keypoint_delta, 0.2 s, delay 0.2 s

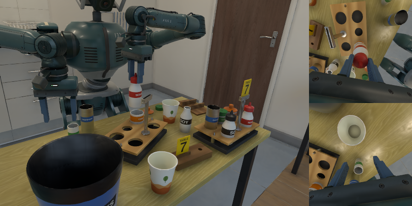R -266 293 580, 0 100 0, -98 0 -22, 66. L -58 211 752, 0 100 0, -72 0 69, 35. Base. Camera 1155, 2 37 93, 100 -5 0

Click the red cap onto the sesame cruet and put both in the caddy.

R500500500 L570524477505500487496499511 B500500500
